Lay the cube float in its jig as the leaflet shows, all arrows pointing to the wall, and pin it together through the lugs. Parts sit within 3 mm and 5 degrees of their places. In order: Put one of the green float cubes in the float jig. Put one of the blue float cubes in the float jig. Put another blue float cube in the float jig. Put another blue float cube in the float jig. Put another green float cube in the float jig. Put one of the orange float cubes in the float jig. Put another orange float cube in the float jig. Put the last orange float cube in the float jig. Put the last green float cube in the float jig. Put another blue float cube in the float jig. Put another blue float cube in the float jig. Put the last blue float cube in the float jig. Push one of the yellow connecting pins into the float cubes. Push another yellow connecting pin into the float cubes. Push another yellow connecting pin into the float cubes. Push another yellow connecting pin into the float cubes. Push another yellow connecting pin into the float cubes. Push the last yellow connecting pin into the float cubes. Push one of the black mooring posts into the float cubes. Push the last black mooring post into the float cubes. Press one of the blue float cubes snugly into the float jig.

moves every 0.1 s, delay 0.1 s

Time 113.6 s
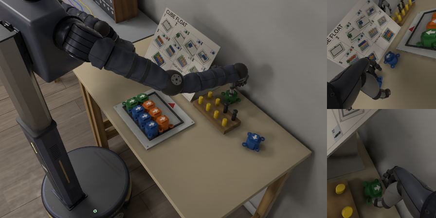C547 R583755516500600500534500594041t515508624i515585625m506544574r490540566l479539560e509691458 L456750560500600500401500488041t515492624i515415626m506457574r490460566l478461559e366700604

R500514500t500505500i500495500m500500499r500500499l500500499
R500510500t500504500i500497500m499500500r500499500l500499500
R500506500t500505500i500495500m500500501
R500503500t500504500i500495500m500500501r500500501
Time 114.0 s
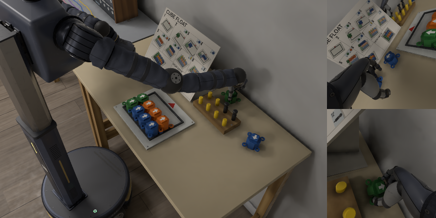C547 R583762517500600500534500594037t515511624i515582625m506544574r490540566l478539559e508692462 L456750560500600500401500488041t515492624i515415626m506457574r490460566l478461559e366700604

R500501500t500504500
Rt500501500i500498500m500500499r500501500l500501500
Rt500506500i501494500m500500497r500500498l501501498
Rt500507499i501493499r500500497
R500499500t500509499i501491499m500500497r500500497l501500497
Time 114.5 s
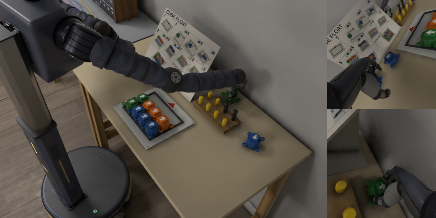C547 R583762517500600500534500594034t515513624i515580626m506544574r490540566l478539559e508692462 L456750560500600500401500488041t515492624i515415626m506457574r490460566l478461559e366700604

R500495500m500500497r500500497
R500488500m500500497r500500497l500500498
R498475499m500500497r500500497l500500498
R494465495m500500497r500500497l500501498 L499500500
